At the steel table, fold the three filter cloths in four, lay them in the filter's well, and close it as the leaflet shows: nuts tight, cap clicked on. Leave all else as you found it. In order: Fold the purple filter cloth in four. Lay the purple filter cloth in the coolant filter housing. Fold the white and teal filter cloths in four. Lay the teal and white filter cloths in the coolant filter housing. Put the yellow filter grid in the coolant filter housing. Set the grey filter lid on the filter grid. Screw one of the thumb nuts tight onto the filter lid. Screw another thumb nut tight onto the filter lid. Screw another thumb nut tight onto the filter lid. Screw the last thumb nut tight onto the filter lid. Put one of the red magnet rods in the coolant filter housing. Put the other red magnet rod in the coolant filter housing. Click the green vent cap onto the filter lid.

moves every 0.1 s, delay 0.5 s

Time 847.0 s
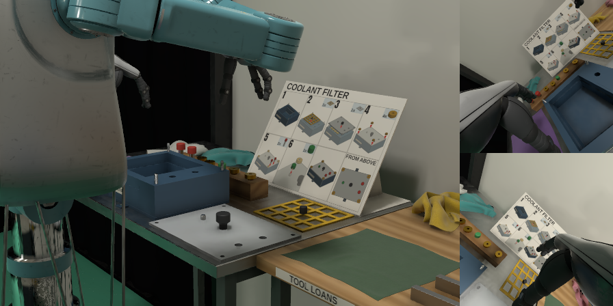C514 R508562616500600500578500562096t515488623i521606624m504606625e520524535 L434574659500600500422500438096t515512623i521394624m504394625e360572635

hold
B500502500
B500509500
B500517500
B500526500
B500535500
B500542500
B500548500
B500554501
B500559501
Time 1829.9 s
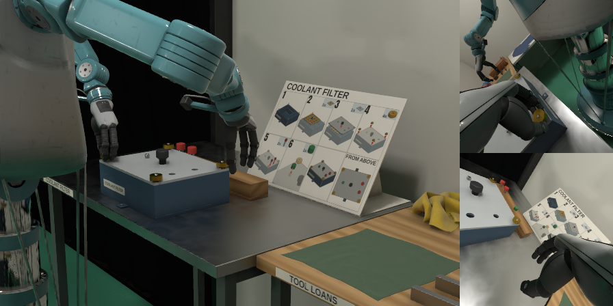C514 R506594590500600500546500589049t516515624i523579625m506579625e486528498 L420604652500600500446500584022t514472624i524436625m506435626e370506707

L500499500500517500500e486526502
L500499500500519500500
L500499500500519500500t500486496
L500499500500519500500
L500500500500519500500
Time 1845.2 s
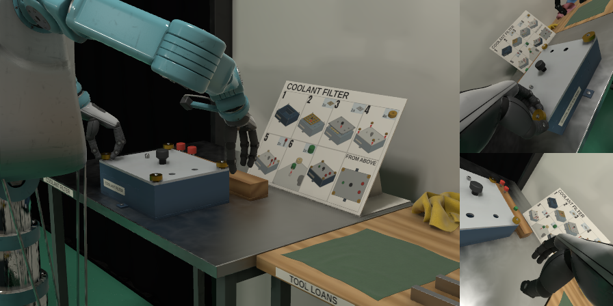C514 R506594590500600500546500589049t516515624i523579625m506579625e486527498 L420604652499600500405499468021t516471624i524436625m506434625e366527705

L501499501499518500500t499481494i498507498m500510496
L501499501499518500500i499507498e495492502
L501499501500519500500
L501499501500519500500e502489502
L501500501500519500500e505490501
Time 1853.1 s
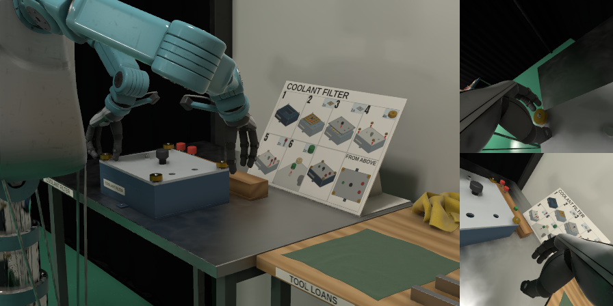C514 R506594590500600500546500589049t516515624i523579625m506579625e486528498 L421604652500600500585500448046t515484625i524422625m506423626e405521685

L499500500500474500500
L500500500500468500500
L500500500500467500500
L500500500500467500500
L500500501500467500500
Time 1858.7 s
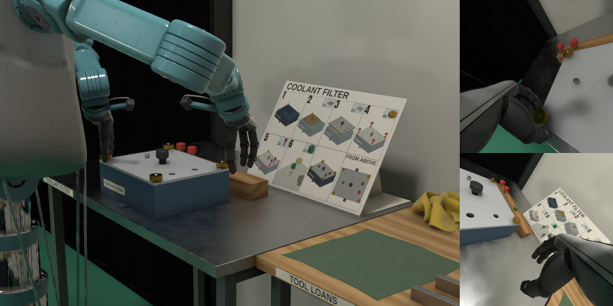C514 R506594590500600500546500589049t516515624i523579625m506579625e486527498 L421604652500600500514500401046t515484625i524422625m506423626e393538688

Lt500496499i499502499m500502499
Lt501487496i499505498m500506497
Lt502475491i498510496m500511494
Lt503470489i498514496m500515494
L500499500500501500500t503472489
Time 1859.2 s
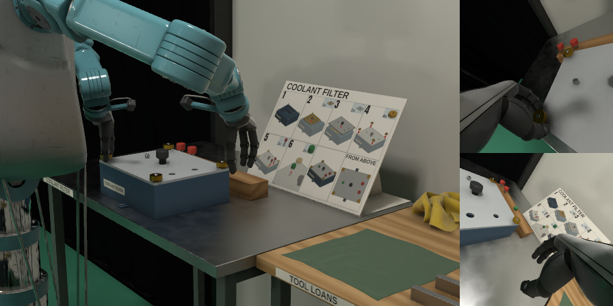C514 R506594590500600500546500589049t516515624i523579625m506579625e486527498 L421605652500600500515500401032t515477625i524430626m506430626e393538688

L500499500500508500500t503470488i498515496m499517494
L499499500500515500500t502477492i498512497m499514495
L499499500500518500500t501480493i499510497m499512496
L500500500500519500500t499481493i499509497m500510496e501488506
L500500500500519500500t499483494i499508497
L499499500500519500500t498484495i498507498m500509497
L499499500500519500500i498506498
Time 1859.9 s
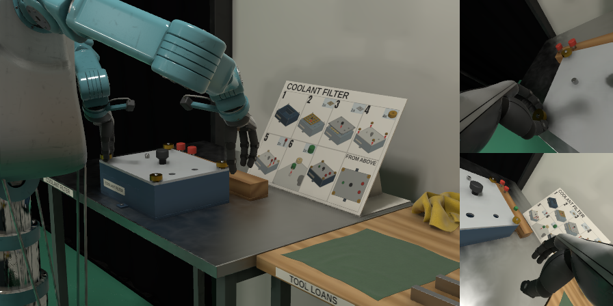C514 R506594590500600500546500589049t516515624i523579625m506579625e486527498 L421605652500600500510500400021t516470624i524435625m506433625e393538688

L499500500500519500500t499482494i498507498
L499500500500518500500t499479493i499509498m500511496e499486507
L499499500500518500500t499476492i498511497m500512495
L499499500500519500500t499474490i498512496m500514494e491491509
L499500500499519500500e484496511
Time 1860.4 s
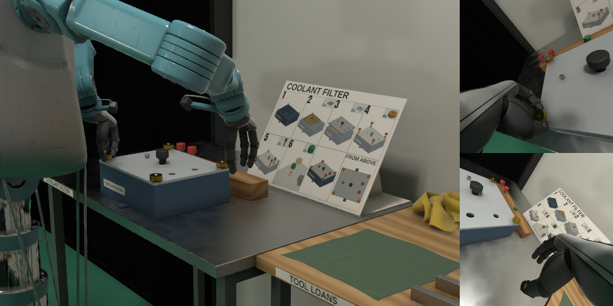C514 R506594590500600500546500589049t516515624i523579625m506579625e486528498 L421605652500600500476500403021t517471624i524436625m506434625e393532691

L499500501499518500500t499476491m500513494e481498512
L499499501500518500500i498511497e480498513
L499499501500519500500e479498512
L499500501500519500500t498477492i498510497m500512495e478497512
L499499501500519500500e477497511
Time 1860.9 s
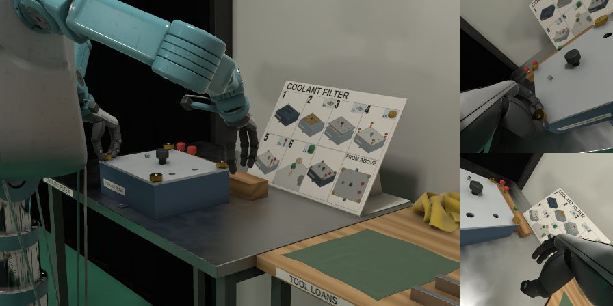C514 R507594590500600500546500589049t516515624i523579625m506579625e486527498 L421605652500600500444500417021t517470624i524436625m506434625e391527695

L499499501500519500500t498479493e476497510
L499500501500518500500i499510497e475497510
L499499501500518500500i499509497m500512496e476496509
L499499501500519500500t498480493e476495508
L500499501499519500500e477495507
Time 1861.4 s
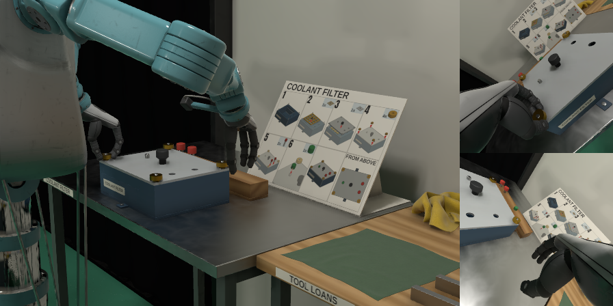C514 R506594590500600500546500589049t516515624i523579625m506579625e486528498 L421605652500600500419500441021t516470624i524436625m506434625e381526701

L500500501499518500500e478495506
L500499501500518500500e481495505
L500499501500519500500e482495504
L500499501500518500500
L500499501499511500500e491496502
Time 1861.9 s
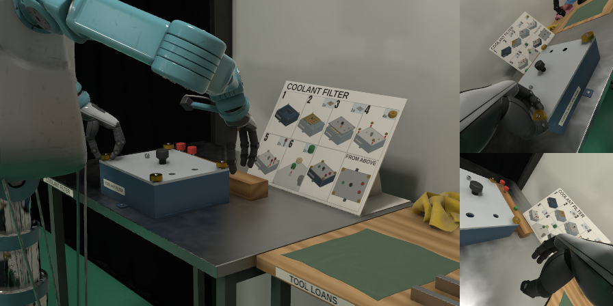C514 R507594590500600500546500589049t516515624i523579625m506579625e486528498 L420605652500600500404500473021t516470624i525436625m506433626e369524705

Lt499484495i498507498m500511496
L501499501t499482494m500512495
Lt499481494i498508498
hold
Lt500480493e491508499
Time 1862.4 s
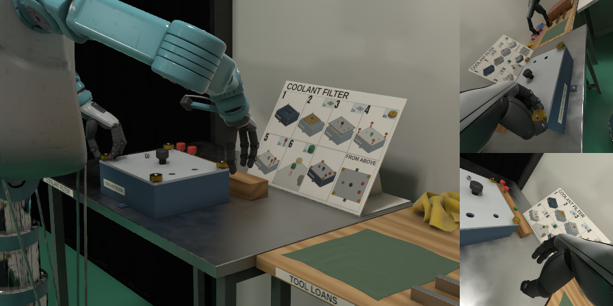C514 R506594590500600500546500589049t516515624i523579625m506579625e486528498 L420605652500600500400500507021t515470624i525436625m506433626e360521707

Le482517497
Le478521496
Lt499482494i499507498m500510496e479521495
Lt500480493i498508497m500512495e480520493
Le481520492
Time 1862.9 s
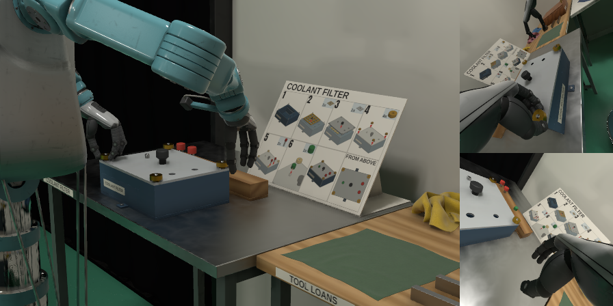C514 R506594590500600500546500589049t516515624i523579625m506579625e486528498 L420605652500600499400500510021t515471624i524436625m506434625e359521707

Le482520491
Lt500479493e483519491
Lt500477492i499509497e484518490
Li499510497m499513495e485519489
Le485519487
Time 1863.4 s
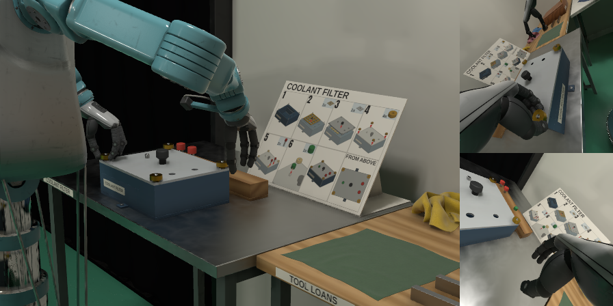C514 R507594590500600500546500589049t516515624i523579625m506579625e486528498 L420605652499600499400499510021t515471624i524436625m506434625e349532705

Le486519486
Le486519485
Le487520483
L500499501501502499500e489516486
L500499501501509499500e495503496
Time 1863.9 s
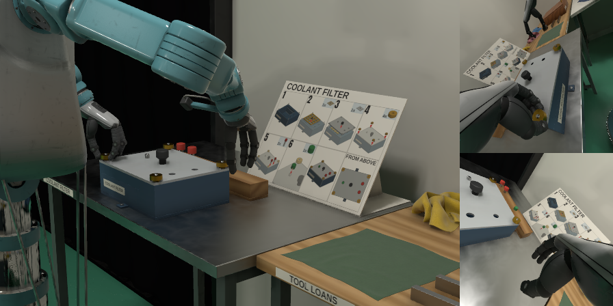C514 R506594590500600500546500589049t516515624i523579625m506579625e486528498 L420605652499600499400499510021t515471624i525436625m506434625e340542700

L500499501500516500500
L501499501500519500500
L501499501500519500500t500479493i498508498
L501499501500519500500
L501499501500519500500
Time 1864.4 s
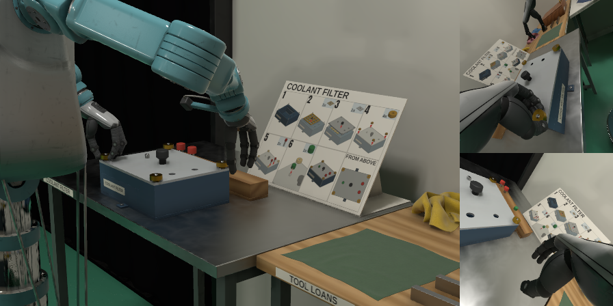C514 R506594589500600500546500589049t516515624i523579625m506579625e486528498 L420605652500600500401500513020t515471624i525436625m506433625e333552692

L501499501500519500500
L501499501499519500500
L501499500499519500500
L501499500500519500500
L501499500500519500500t499480493m500512495
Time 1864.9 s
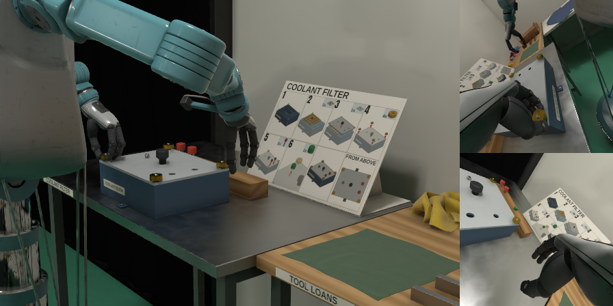C514 R506594590500600500546500589049t516515624i523579625m506579625e486528498 L420605652499600500409499542021t515471624i525436625m506434625e335547696

L501499500500519500500
L501499500500519500500
L501499500500520500500
L501499500500520500500
L502499500500519500500
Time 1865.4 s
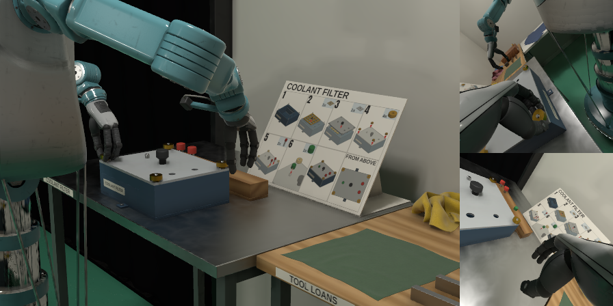C514 R506594590500600500546500589049t516515624i523579625m506579625e486528498 L420605652499600500429500570021t516471624i525436625m506434625e340543699

L502499500500519500500
L501499499500519500500
L501499499500519500500
L502499499500519500500
L502499499500519500500
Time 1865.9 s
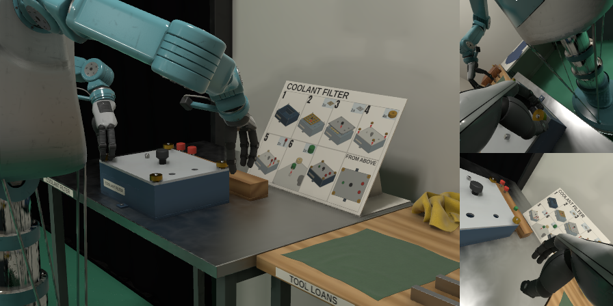C514 R506594590500600500546500589049t516515624i523579625m506579625e486528498 L420605652500600500458500591021t515471624i524436625m506434625e347543700

L501499499500519500500
L501499499500519500500
L502499499500519500500
L501499499500519500500
L501499499500517500500e519496498
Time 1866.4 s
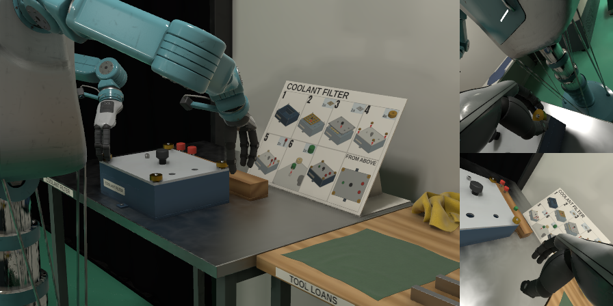C514 R506594590500600500546500589049t516515624i523579625m506579625e486528498 L420605653500600500494500600021t516471624i524436625m506434625e355544699

L501499498500511501500
L501499498
hold
hold
L501499499501506500500
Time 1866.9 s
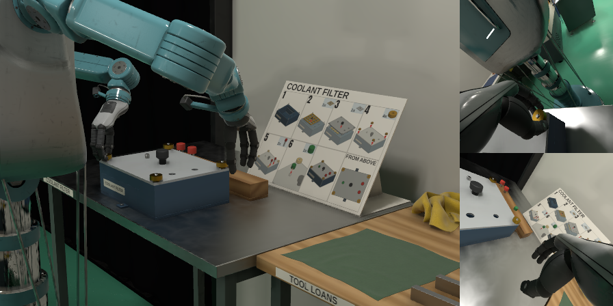C514 R506594590500600500546500589049t516515624i523579625m506579625e486528498 L420605653500600499525501597021t516471624i524436625m506434625e364544698

L501499500501511500500
L501499500500514500500
L501499499500515500500
L501499499500515500500
L501499499500513500500
